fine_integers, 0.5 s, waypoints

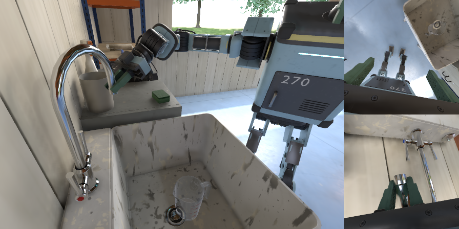R 576 -590 534, 82 -22 -53, 26 96 0, 23. L 366 -15 735, 0 0 -100, 0 -100 0, 110. Camera 920 -215 728, -77 -37 -52, -45 89 3
57565,-59028,53395,2856,21143,-1561,2285,36604,-1455,73451,31404,33,2,11000

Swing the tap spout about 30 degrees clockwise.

57333,-52309,53392,2770,21150,-1470,0,36567,-1427,73466,31400,33,11,11000
